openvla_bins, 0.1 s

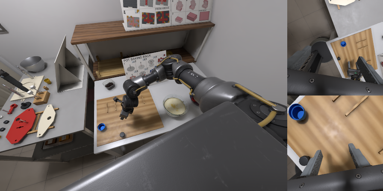R -143 132 704, -34 48 81, 23 -79 57, 63. L -448 22 316, 0 58 81, 31 -77 55, 110. Base. Head -26 54. Camera 1511, 0 -58 -81

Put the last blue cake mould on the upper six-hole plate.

107 137 126 128 122 117 145 128 128 128 128 128 128 255 128 128 128 128 128
